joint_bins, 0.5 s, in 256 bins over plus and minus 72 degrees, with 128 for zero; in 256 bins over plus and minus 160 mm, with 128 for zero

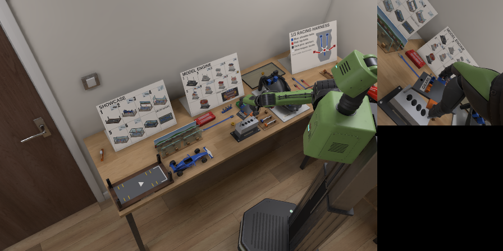R joints -21 44 128 -85 56, 360 -390 192, -5 -21 -98, 82 -57 8, 86, tips 14 -1 124, 25 100 125, 7 100 125, -10 43 56. Torso joints 858. Base. Camera 438 816 1447, 14 -62 -77, -98 -22 0

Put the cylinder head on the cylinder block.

122 123 125 134 149 188 128 128 128 128 128 128 128 128 128 128 128 128 128 128 128 128
